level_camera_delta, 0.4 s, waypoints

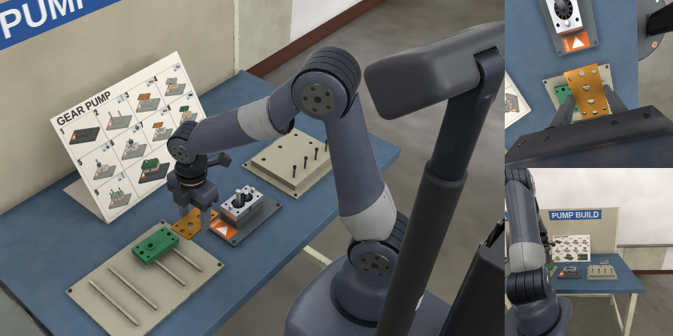R -117 940 858, 0 100 -1, 78 0 -62, 56. Base. Camera 1081, 1 67 74, 100 -2 0

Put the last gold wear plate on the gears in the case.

R597503627500504499490 B500500500
